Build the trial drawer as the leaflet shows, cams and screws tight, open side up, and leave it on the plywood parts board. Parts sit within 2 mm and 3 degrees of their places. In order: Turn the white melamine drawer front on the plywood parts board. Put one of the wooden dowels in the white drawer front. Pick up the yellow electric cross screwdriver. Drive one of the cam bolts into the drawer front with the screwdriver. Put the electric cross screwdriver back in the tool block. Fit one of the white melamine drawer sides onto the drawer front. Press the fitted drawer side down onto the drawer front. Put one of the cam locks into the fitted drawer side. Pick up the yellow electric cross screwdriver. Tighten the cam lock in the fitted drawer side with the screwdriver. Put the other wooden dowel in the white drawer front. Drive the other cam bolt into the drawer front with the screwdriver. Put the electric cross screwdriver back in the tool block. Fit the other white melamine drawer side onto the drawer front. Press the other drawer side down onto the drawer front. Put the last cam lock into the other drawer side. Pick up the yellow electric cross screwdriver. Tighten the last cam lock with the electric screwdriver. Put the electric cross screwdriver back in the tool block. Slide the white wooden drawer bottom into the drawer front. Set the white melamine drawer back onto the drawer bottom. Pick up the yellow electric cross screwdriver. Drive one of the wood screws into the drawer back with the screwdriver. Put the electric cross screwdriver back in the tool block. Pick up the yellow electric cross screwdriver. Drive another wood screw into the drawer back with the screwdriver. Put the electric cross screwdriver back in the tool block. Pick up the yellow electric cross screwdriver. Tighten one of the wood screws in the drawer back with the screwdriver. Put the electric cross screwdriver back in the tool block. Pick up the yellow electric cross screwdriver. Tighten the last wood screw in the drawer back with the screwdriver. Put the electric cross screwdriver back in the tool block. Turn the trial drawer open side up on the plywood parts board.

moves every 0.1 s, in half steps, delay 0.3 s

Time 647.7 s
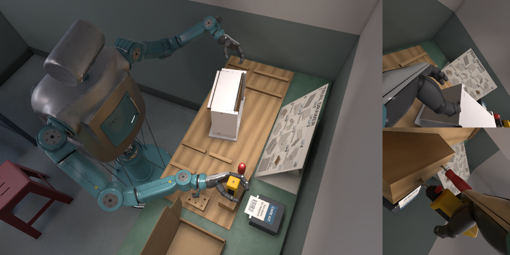C558 R527749324574499433567500574036t517524625i522574626m504574626e406738323 L534732484502515401412453491066t515494624i521412625m504413625e444741521

Rt505532467i497479489m500483485
Rt505531466i497480489m500484484
Rt505531466i497480489m500486484
Rt506529465i500481488m500487483
Rt505528468i497481489m500488483
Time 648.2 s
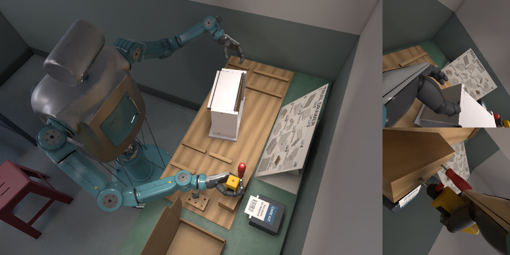C558 R527748324574499433567500574000t521550614i523559620m505546609e406738322 L534732484502515401412453491066t515494624i521412625m504413625e444741521

hold
Rm500489483
Rt505528470i496481489m501489483
Rt504527469 Lt501500500i500499500
Rt504525473i495480488 Lt519494501i501489499m500494501
